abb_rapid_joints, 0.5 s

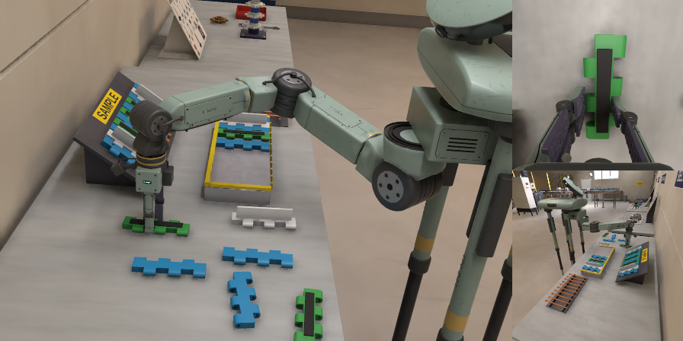R joints 51 103 -92 92 -77 88 42, 770 -38 19, 0 1 -100, 2 100 1, 37. Torso joints 619. Base. Camera 572 1105 769, -2 -88 -47, -100 -1 7
MoveAbsJ [50.8,103.4,-91.6,92.1,-76.5,87.6,42.2], vmax, fine, tool0;
g_MoveTo 36.6;
Set_torso [618.5];
Set_base [0.0,0.0,0.0];

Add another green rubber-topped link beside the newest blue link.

MoveAbsJ [51.2,107.3,-87.9,90.1,-72.6,91.9,40.8], vmax, fine, tool0;
g_MoveTo 26.7;
Set_base [0.0,-0.2,0.0];
